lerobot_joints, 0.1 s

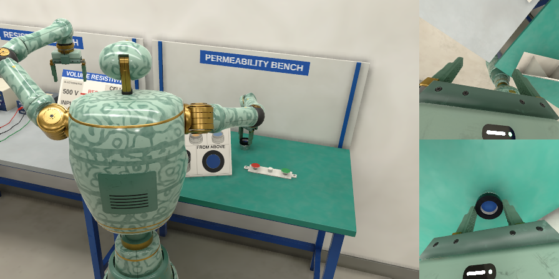R joints 68 56 -69 55 -130 95 26, 514 -531 50, 0 -1 -100, 84 54 0, 57. L joints 137 44 -113 88 161 -122 82, 478 275 399, 0 0 -100, 0 -100 0, 110. Torso joints 366. Base. Camera -1149 -109 976, 87 -12 -48, -12 -99 3
{"right_j1.pos": 68.2, "right_j2.pos": 56.2, "right_j3.pos": -69.1, "right_j4.pos": 54.8, "right_j5.pos": -129.9, "right_j6.pos": 95.3, "right_j7.pos": 25.7, "right_grip.pos": 52, "left_j1.pos": 137.2, "left_j2.pos": 43.6, "left_j3.pos": -112.8, "left_j4.pos": 87.6, "left_j5.pos": 160.8, "left_j6.pos": -122.2, "left_j7.pos": 82.3, "left_grip.pos": 100, "t1.pos": 366.2, "forward.pos": 0.0, "left.pos": 0.0, "turn_left.pos": 0.0}

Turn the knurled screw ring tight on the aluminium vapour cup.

{"right_j1.pos": 66.6, "right_j2.pos": 55.4, "right_j3.pos": -66.4, "right_j4.pos": 54.3, "right_j5.pos": -132.5, "right_j6.pos": 96.3, "right_j7.pos": 51.5, "right_grip.pos": 42, "left_j1.pos": 137.2, "left_j2.pos": 43.4, "left_j3.pos": -112.9, "left_j4.pos": 87.4, "left_j5.pos": 160.9, "left_j6.pos": -122.3, "left_j7.pos": 82.3, "left_grip.pos": 100, "t1.pos": 365.9, "forward.pos": 0.1, "left.pos": 0.1, "turn_left.pos": 0.0}
